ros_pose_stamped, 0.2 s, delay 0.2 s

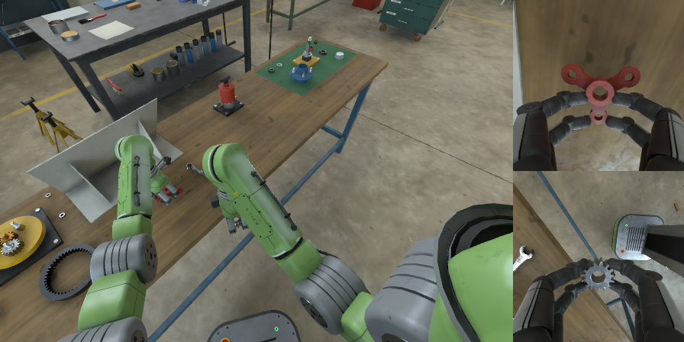R 406 -25 141, 0 0 -100, -100 -8 0, 24, tips 19 -20 145, 18 20 145, -18 22 146, -18 -24 146. L 600 214 34, 0 0 -100, -66 -75 0, 27, tips 18 23 129, 18 -20 130, -18 -17 129, -18 18 129. Base. Head -13 53. Camera 107 -16 755, 59 -14 -80, -23 -97 0
right_pose: {position: {x: 0.4057, y: -0.0247, z: 0.1406}, orientation: {x: 0.736, y: -0.677, z: -0.001, w: 0.002}}
right_gripper: {position: 0.0242}
right_thumb: {thumb_x: 0.0192, thumb_y: -0.0202, thumb_z: 0.1449}
right_index: {index_x: 0.0184, index_y: 0.0200, index_z: 0.1454}
right_middle: {middle_x: -0.0184, middle_y: 0.0225, middle_z: 0.1459}
right_ring: {ring_x: -0.0184, ring_y: -0.0237, ring_z: 0.1463}
left_pose: {position: {x: 0.5998, y: 0.2141, z: 0.0345}, orientation: {x: -0.936, y: 0.351, z: 0.001, w: 0.001}}
left_gripper: {position: 0.0269}
left_thumb: {thumb_x: 0.0184, thumb_y: 0.0229, thumb_z: 0.1294}
left_index: {index_x: 0.0184, index_y: -0.0200, index_z: 0.1296}
left_middle: {middle_x: -0.0184, middle_y: -0.0175, middle_z: 0.1288}
left_ring: {ring_x: -0.0184, ring_y: 0.0180, ring_z: 0.1289}
base: {forward: 0.0000, left: 0.0000, turn_left: 0.000}
head: {pan: -0.230, tilt: 0.919}

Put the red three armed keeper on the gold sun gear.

right_pose: {position: {x: 0.4055, y: -0.0248, z: 0.1412}, orientation: {x: 0.736, y: -0.677, z: 0.000, w: 0.002}}
right_gripper: {position: 0.0097}
right_thumb: {thumb_x: 0.0183, thumb_y: 0.0008, thumb_z: 0.1357}
right_index: {index_x: 0.0194, index_y: -0.0120, index_z: 0.1304}
right_middle: {middle_x: -0.0174, middle_y: -0.0136, middle_z: 0.1279}
right_ring: {ring_x: -0.0174, ring_y: 0.0153, ring_z: 0.1263}
left_pose: {position: {x: 0.6001, y: 0.2137, z: 0.0968}, orientation: {x: -0.936, y: 0.351, z: 0.002, w: 0.000}}
left_gripper: {position: 0.0119}
left_thumb: {thumb_x: 0.0184, thumb_y: 0.0164, thumb_z: 0.1265}
left_index: {index_x: 0.0184, index_y: -0.0095, index_z: 0.1246}
left_middle: {middle_x: -0.0184, middle_y: -0.0099, middle_z: 0.1258}
left_ring: {ring_x: -0.0184, ring_y: 0.0095, ring_z: 0.1249}
base: {forward: -0.0001, left: 0.0000, turn_left: 0.000}
